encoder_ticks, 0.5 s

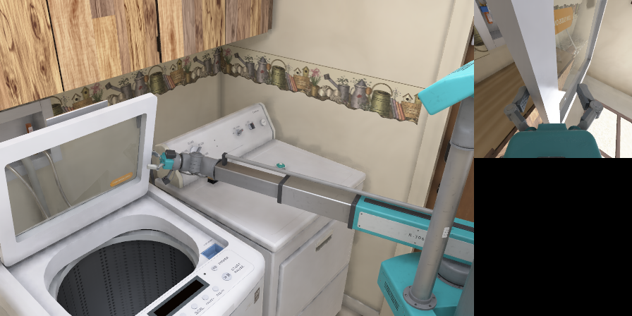R joints -55 232 242 110 -52 -113, 547 966 1157, -25 93 26, -96 -21 -18, 70. Torso joints 608. Camera -877 788 1935, 87 -10 -48, -10 -99 1
1420,232,242,3295,1459,757,70,608

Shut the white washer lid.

1412,198,208,3294,1401,525,70,607
